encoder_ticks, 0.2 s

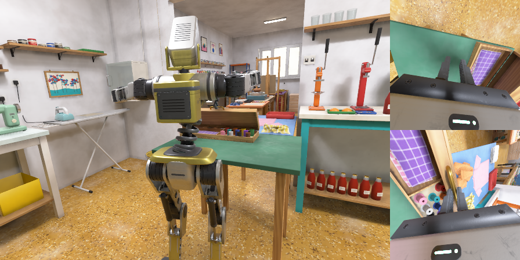R joints 95 20 -98 99 -132 86 6, 558 -62 224, 70 -16 -69, 67 -16 72, 10. L joints 77 61 -79 119 76 -85 -46, 421 229 157, 20 -5 -98, 95 -23 21, 23. Torso joints 425. Base. Camera -855 -281 399, 94 26 -23, 25 -97 -5
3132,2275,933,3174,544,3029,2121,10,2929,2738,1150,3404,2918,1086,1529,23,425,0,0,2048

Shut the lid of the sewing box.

3119,2272,919,3209,523,3049,2157,7,2929,2737,1150,3403,2918,1085,1529,23,425,0,0,2048
